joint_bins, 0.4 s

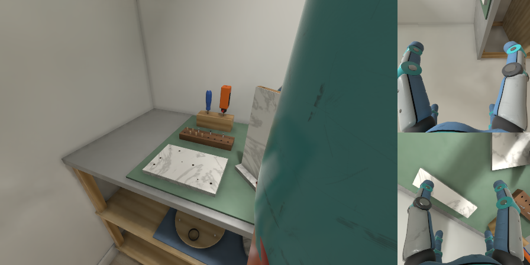R joints -19 115 -58 74 -16 45 109, 99 -769 197, -2 5 -100, 100 2 -1, 126, tips 0 -74 123, 73 0 123, 0 73 123, -73 0 123. L joints 2 24 -43 90 1 17 63, 416 69 113, 70 -72 2, -49 -50 -71, 126, tips 0 86 115, 86 0 115, 0 -86 115, -86 0 115. Torso joints 621. Base. Head -59 30. Camera 122 -78 400, 44 -74 -50, -86 -51 0

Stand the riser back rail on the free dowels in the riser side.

127 106 128 70 131 153 213 255 128 128 128 128 128 128 128 128 128 128 128 128 128 128 128 128 128 128 128 255 128 128 128 128 128 128 128 128 128 128 128 128 128 128 128 128 128 128
